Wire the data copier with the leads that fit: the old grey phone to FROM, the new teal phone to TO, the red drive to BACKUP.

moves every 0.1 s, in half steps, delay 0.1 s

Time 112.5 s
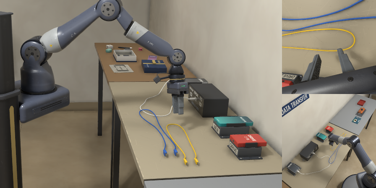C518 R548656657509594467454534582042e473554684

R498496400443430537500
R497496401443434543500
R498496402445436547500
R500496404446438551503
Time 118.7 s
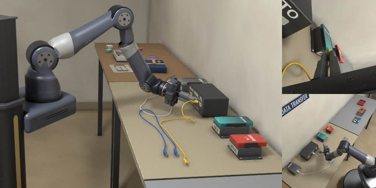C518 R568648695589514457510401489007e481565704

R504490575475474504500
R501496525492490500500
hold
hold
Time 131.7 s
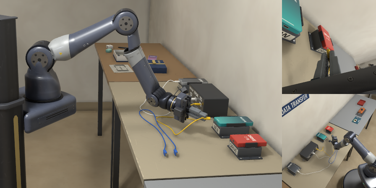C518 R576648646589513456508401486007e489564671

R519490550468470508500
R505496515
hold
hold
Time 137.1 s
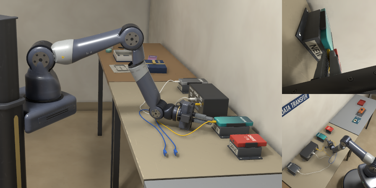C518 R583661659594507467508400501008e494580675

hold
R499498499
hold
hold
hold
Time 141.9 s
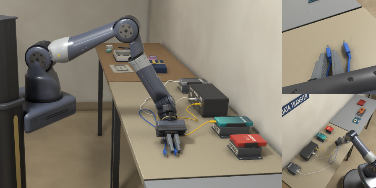C518 R541672605515550415402500482009e491569659

hold
hold
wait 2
R499460513
R502428532499496501500
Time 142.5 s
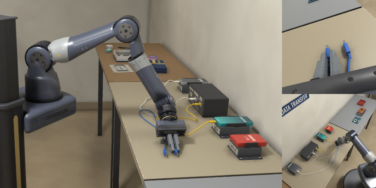C518 R541669606515550415402500482008e490567660

R508436565493482516500
R513464592485464533500
R516478611481452540500
R516486617480448542500
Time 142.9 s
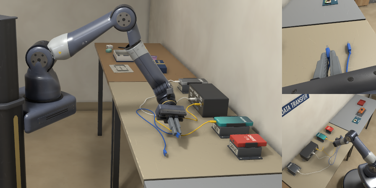C518 R544659624526547415411478461008e486559672

R516488620476448540500
R518488621474448539500
R518486621471448536500
R518488621470450532500
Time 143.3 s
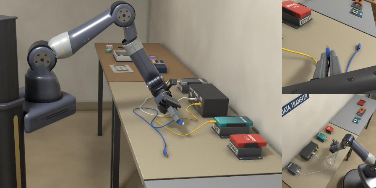C518 R548656651545541421443445439008e483558688

R519488620470452529500
R519488620468452528500
R518486624467454524500
R516486623467456521500
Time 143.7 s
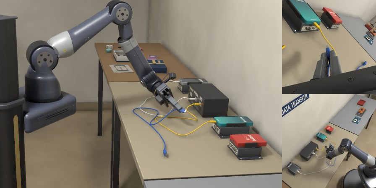C518 R552654678564534431479421442008e479559702

R518486621465458517500
R516488623464458515500
R516488623464462512500
R516486623464464510500
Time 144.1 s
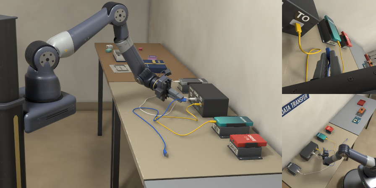C518 R556651705580525445504407463008e474563714

R515486621465466505500
R515484621465466502500
R514486623465468500500
R512486613467474497500
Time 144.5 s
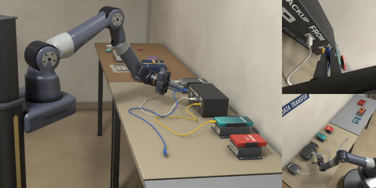C518 R560648733591515461513401492008e470570724

R506490569480484498500
R502496521
hold
hold
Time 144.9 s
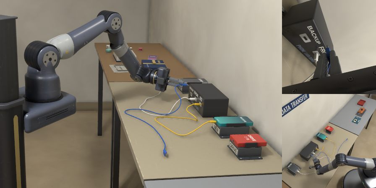C518 R561647742594510466512401502008e469574727

hold
hold
R500498497
R500498494
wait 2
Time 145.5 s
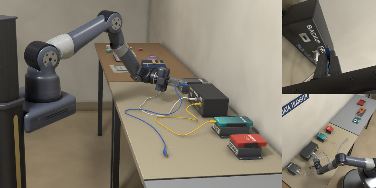C518 R561647741594511466512401502008e469573727

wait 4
R499520510
R501544520
R501554525
R501546523
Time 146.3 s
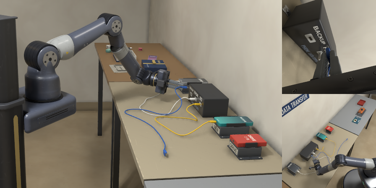C518 R561654744593510466512401502008e469582729

R505534515
R507522507
R506508503500500500500
hold
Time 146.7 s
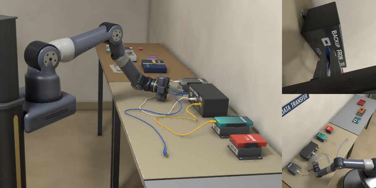C518 R562661747594510466512401502008e470588731

R499498499
hold
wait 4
R503498500
R506498503
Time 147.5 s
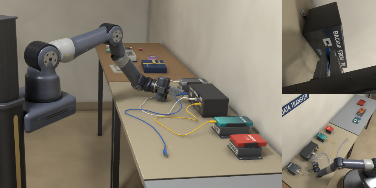C518 R563661748594510466512401502008e470588731

R507498504
R509498505
R507498501
R507500496
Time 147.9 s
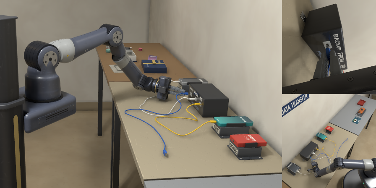C518 R564661749593510466512401502008e470590730

R505500494
R505498494
R507498496501500499500
R507500498500500497500
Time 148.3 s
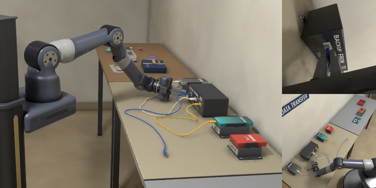C518 R566661748594510466512401502008e471590730

R508500500500500494500
R513500501503500494500
R514500502503500494500
R516500501501498496500
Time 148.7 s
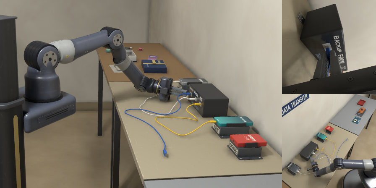C518 R566661748593507465507400501008e471594730

R518500501
R520500502
R523500502500498497500
R526500502
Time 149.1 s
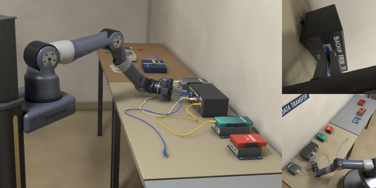C518 R567661748594506465507400501008e471595730

hold
hold
R507498498
R496498496
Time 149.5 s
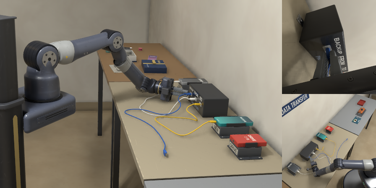C518 R568661748594506465507400501008e472595730

R493498496
hold
hold
R496498496499500499512
